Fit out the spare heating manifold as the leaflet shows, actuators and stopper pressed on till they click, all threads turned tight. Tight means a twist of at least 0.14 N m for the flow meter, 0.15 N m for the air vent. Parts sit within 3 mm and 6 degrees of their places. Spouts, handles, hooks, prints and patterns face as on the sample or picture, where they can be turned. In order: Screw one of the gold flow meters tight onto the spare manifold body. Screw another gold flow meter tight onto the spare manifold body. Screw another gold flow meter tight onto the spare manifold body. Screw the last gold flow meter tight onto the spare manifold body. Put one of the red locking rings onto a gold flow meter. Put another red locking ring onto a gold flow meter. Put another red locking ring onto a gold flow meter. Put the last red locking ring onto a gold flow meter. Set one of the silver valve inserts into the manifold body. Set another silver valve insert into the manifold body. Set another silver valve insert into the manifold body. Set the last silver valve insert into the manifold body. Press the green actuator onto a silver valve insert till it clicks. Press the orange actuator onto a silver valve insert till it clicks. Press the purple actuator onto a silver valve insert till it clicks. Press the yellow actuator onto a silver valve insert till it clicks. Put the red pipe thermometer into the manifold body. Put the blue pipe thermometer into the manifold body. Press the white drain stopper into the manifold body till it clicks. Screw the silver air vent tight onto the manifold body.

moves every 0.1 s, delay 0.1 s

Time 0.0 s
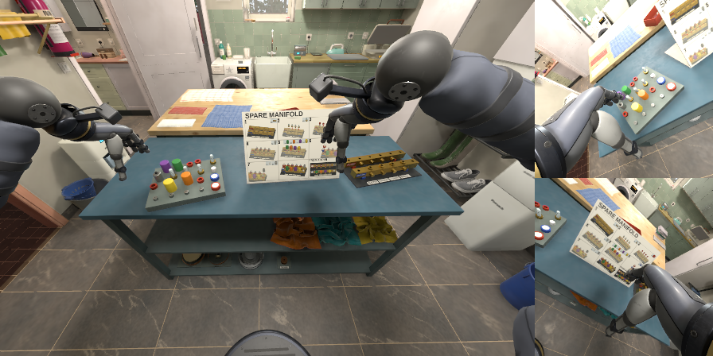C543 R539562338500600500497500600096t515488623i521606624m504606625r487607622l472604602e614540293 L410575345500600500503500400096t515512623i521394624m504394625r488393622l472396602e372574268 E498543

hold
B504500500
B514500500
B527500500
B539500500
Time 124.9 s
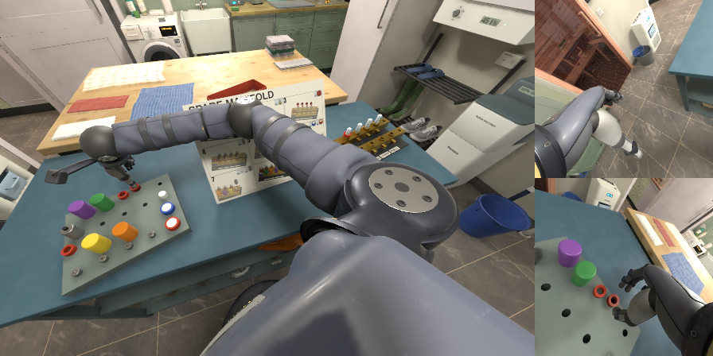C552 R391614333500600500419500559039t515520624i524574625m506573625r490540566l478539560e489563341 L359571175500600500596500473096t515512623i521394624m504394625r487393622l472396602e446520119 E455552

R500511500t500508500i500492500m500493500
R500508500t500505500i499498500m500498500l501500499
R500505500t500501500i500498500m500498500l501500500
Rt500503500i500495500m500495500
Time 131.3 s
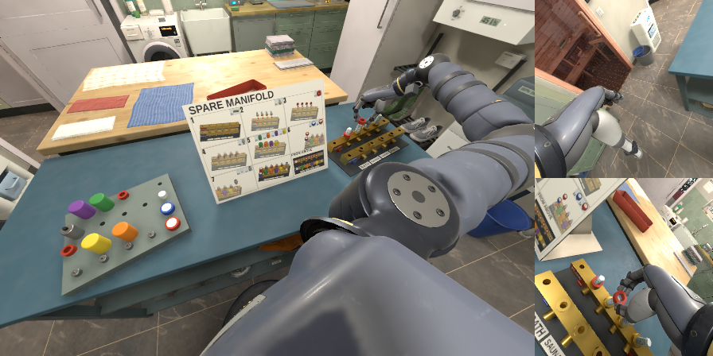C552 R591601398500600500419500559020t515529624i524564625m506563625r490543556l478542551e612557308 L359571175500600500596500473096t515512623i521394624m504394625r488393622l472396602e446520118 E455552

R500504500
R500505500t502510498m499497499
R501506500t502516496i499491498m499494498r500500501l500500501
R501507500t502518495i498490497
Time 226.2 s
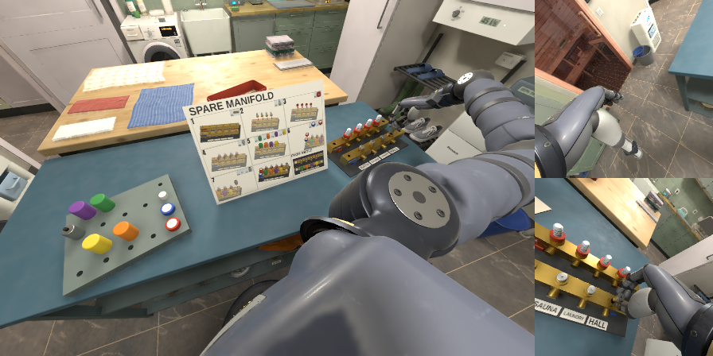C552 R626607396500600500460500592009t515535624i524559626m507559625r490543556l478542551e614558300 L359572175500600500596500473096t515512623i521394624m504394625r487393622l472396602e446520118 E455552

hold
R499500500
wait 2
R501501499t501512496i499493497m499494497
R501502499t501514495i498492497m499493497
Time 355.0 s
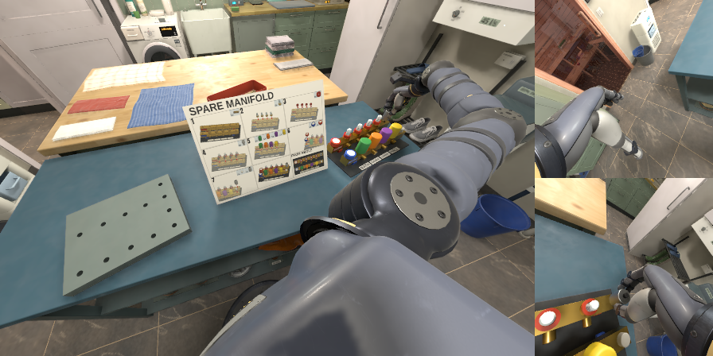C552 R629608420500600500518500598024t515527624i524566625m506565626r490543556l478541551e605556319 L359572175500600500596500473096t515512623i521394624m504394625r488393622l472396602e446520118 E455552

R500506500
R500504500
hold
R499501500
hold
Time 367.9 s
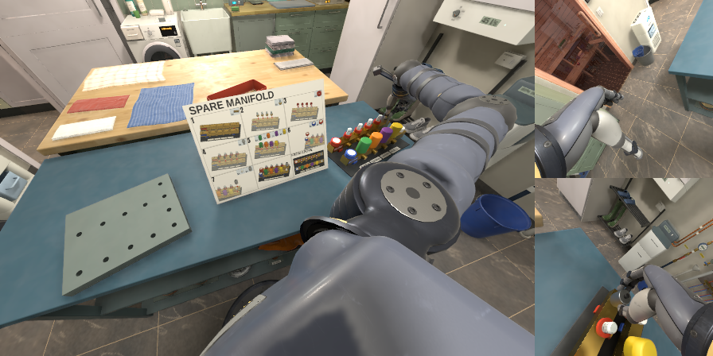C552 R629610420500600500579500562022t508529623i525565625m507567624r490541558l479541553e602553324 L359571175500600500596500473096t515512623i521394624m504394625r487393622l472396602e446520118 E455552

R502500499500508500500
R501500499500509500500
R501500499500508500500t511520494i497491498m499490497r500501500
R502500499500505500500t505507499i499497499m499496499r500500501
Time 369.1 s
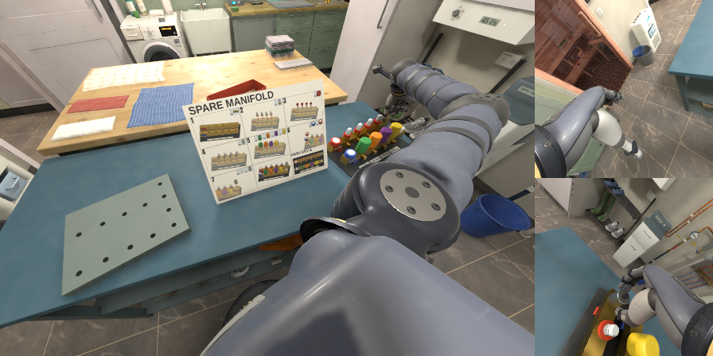C552 R629611420500600500586500551037t510521623i525572625m507574625r491541558l478540553e600553326 L359571175500600500596500473096t515512623i521394624m504394625r488393622l472396602e446520118 E455552

R500500500500499500500i500501500r500500502
R499499500500493500500r500500502l500500503
R500498500500488500500m499500501r500500502
R500493500500491500500
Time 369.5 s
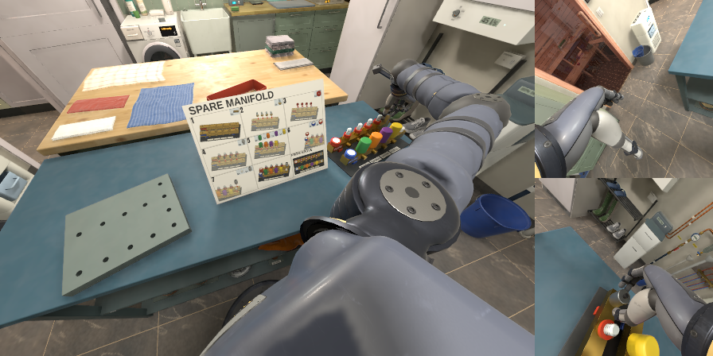C552 R629610420500600500584500555040t514519624i524574625m507574625r491540564l478539558e601553325 L359571175500600500596500473096t515512623i521394624m504394625r487393622l472396602e446520118 E455552

R499488499
R496482495r500500501
R492476489t500496500i499504501m500504500e509503486
R486474479t500490500i499510501m500510500e514506479
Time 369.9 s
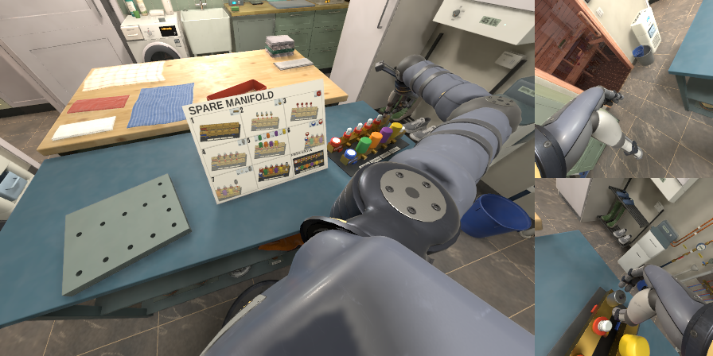C552 R628606419500600500579500561040t515519624i524574625m506574626r491540565l478539559e603552322 L359571175500600500596500473096t515512623i521394624m504394625r488393622l472396602e446520118 E455552

R480474470i500509500
R476476464
R475477463
R474478463
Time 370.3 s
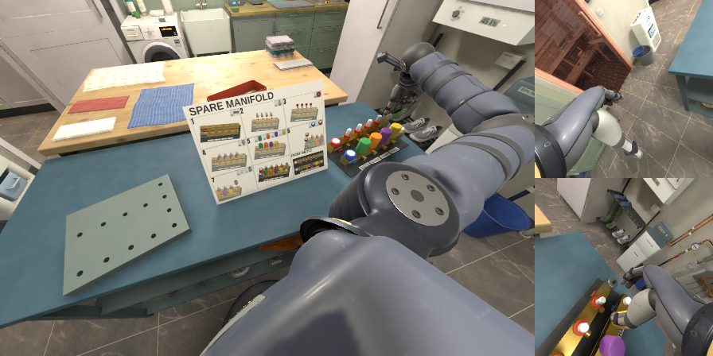C552 R622596409500600501579499561058t514510625i524583626m506583626r491540566l478539559e610555311 L359572175500600500596500473096t515512623i521394624m504394625r488393622l472396602e446520118 E455552

R474479463
R476481465
R478484469e505504484
R481487473
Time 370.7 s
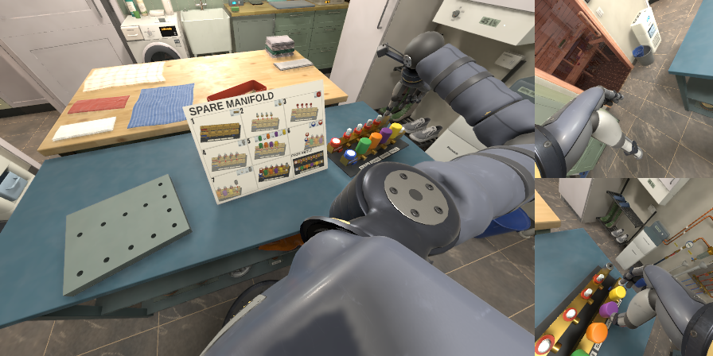C552 R610586392501600501579499561060t514509624i524584625m506584626r491540566l479539559e615555300 L359572175500600500596500473096t515512623i521394624m504394625r488393622l472396602e446520118 E455552

R483491477
R486497481
R489500484
R493504490
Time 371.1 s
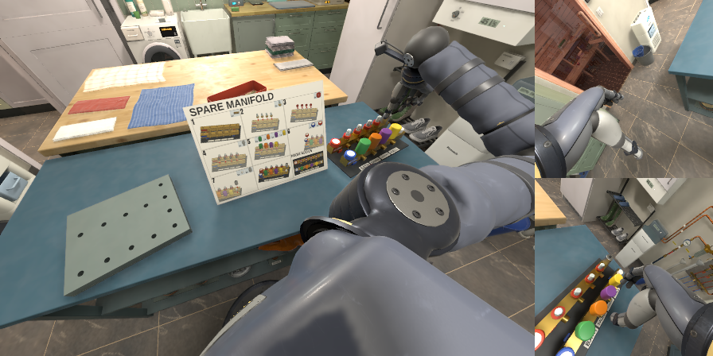C552 R603582381500600501579499561060t514509624i524584625m506584626r491540566l478539559e616557295 L359572175500600500596500473096t515512623i521394624m504394625r488393622l472396602e446520118 E455552

R497506496
hold
hold
hold
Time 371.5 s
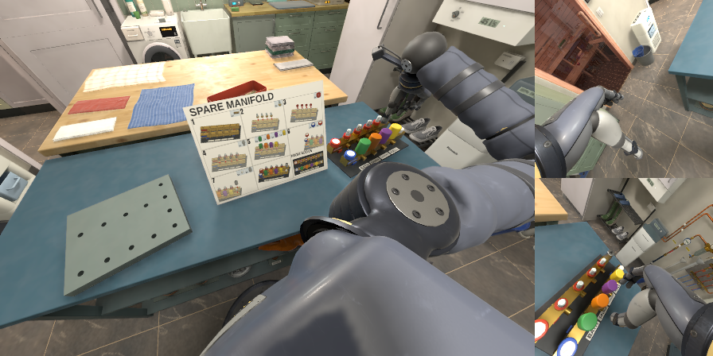C552 R601584378500600500579500561060t514509624i524584625m506584626r491540566l478539559e617557293 L359572175500600500596500473096t515512623i521394624m504394625r488393622l472396602e446520118 E455552

hold
hold
hold
hold
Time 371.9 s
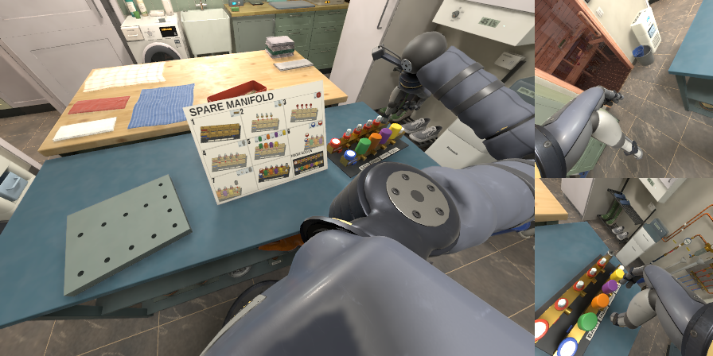C552 R601584379500600500579500561060t514509624i524584625m506584626r491540566l479539559e617557293 L359572175500600500596500473096t515512623i521394624m504394625r488393622l472396602e446520118 E455552

hold
hold
hold
hold
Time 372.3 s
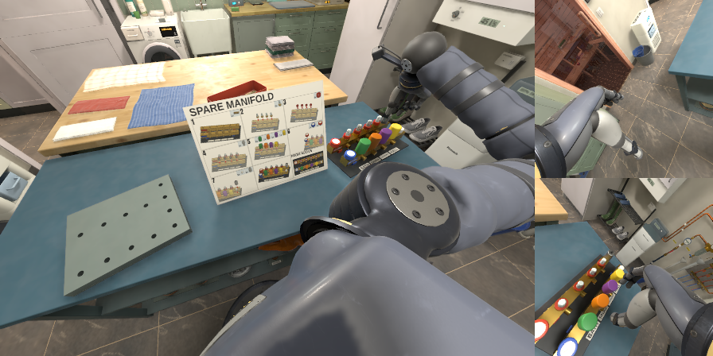C552 R601584379500600500579500561060t514509624i524584625m506584626r491540566l478539559e617557293 L359572175500600500596500473096t515512623i521394624m504394625r488393622l472396602e446520118 E455552

done
